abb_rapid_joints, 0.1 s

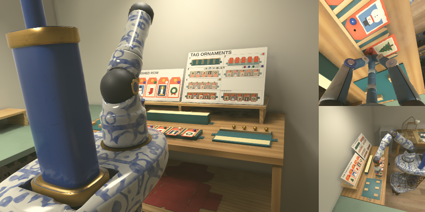R joints -7 43 30 104 -31 41 -66, 461 233 897, 0 0 -100, -50 87 0, 0, tips 0 -8 147, 7 3 148, -6 3 147. Torso joints 585. Base. Camera -490 -428 1248, 85 47 -24, 46 -88 -9
MoveAbsJ [-7.4,43.1,29.8,103.8,-30.6,41.3,-65.9], vmax, fine, tool0;
g_MoveTo 0.0;
Set_thumb [0.0,-7.9,146.8];
Set_index [7.3,2.9,147.7];
Set_middle [-6.3,3.2,147.4];
Set_torso [585.1];
Set_base [0.0,0.0,0.0];

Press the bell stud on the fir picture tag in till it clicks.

MoveAbsJ [-8.2,45.1,28.6,103.3,-31.6,40.0,-65.3], vmax, fine, tool0;
Set_thumb [0.0,-1.8,143.4];
Set_index [-3.2,-1.5,142.2];
Set_middle [3.5,-2.2,141.9];
Set_torso [584.2];
Set_base [0.0,0.1,0.0];
